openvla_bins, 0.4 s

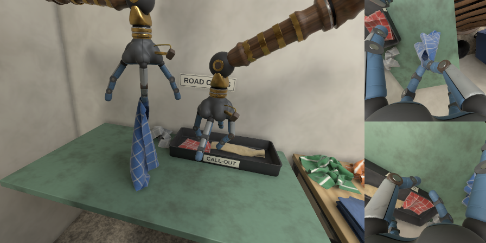R 110 81 685, -6 93 36, -90 -20 37, 36, tips 0 -28 179, 146 0 158, 0 27 179, -146 0 157. L -130 -86 619, -5 91 40, 21 40 -89, 0, tips 0 9 179, 116 0 177, 1 -11 179, -116 0 177. Base. Camera 485, 6 -93 -36

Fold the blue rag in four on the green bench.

128 128 128 128 128 128 47 128 128 128 128 128 128 128 128 128 128 128 128 92 156 149 121 124 129 0 128 128 128 128 128 128 128 128 128 128 128 128 128 128 128
